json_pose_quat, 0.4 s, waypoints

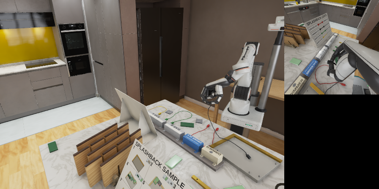R 545 -124 259, 48 1 -88, -16 -98 -9, 0, tips 23 51 154, 27 80 157, 9 64 89, -14 61 79, -32 59 72. Base. Camera 1623 164 795, -72 -57 -40, -60 80 -4
{"arm": {"position": [0.545, -0.124, 0.259], "rotation": [0.027, -0.965, 0.088, -0.246], "gripper": 0.000, "thumb": [0.023, 0.051, 0.154], "index": [0.027, 0.080, 0.157], "middle": [0.009, 0.064, 0.089], "ring": [-0.014, 0.061, 0.079], "little": [-0.032, 0.059, 0.072]}, "base": [0.000, 0.000, 0.000]}

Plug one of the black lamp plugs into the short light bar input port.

{"arm": {"position": [0.565, -0.193, 0.168], "rotation": [-0.043, -0.971, 0.136, -0.194], "thumb": [0.028, 0.073, 0.142], "index": [0.030, 0.060, 0.146], "ring": [-0.015, 0.061, 0.080], "little": [-0.031, 0.059, 0.073]}}
